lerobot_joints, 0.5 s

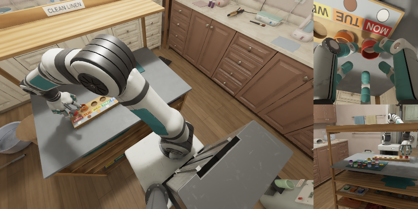R joints -38 27 93 -6 50 -16, 553 360 91, 19 4 -98, 53 84 14, 53, tips 0 -35 147, 33 -11 146, 20 28 147, -21 28 147, -32 -11 147. Torso joints 585. Base. Camera -3 150 676, 43 -30 -85, -58 -82 0
{"j1.pos": -37.9, "j2.pos": 26.9, "j3.pos": 93.3, "j4.pos": -6.2, "j5.pos": 49.7, "j6.pos": -15.5, "grip.pos": 34, "thumb_x.pos": 0.0, "thumb_y.pos": -34.6, "thumb_z.pos": 147.0, "index_x.pos": 33.4, "index_y.pos": -10.5, "index_z.pos": 146.4, "middle_x.pos": 20.3, "middle_y.pos": 28.0, "middle_z.pos": 147.0, "ring_x.pos": -20.6, "ring_y.pos": 28.3, "ring_z.pos": 147.1, "little_x.pos": -32.4, "little_y.pos": -10.8, "little_z.pos": 147.1, "t1.pos": 585.1, "forward.pos": 0.0, "left.pos": 0.0, "turn_left.pos": 0.0}

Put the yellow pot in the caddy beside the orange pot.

{"j1.pos": -27.6, "j2.pos": 24.4, "j3.pos": 97.2, "j4.pos": -5.2, "j5.pos": 47.1, "j6.pos": -21.6, "grip.pos": 34, "thumb_x.pos": 0.0, "thumb_y.pos": -34.7, "thumb_z.pos": 147.0, "index_x.pos": 33.6, "index_y.pos": -10.5, "index_z.pos": 146.4, "middle_x.pos": 20.3, "middle_y.pos": 28.1, "middle_z.pos": 146.9, "ring_x.pos": -21.1, "ring_y.pos": 28.6, "ring_z.pos": 147.1, "little_x.pos": -32.6, "little_y.pos": -10.9, "little_z.pos": 147.0, "t1.pos": 585.0, "forward.pos": 0.0, "left.pos": 0.0, "turn_left.pos": 0.0}
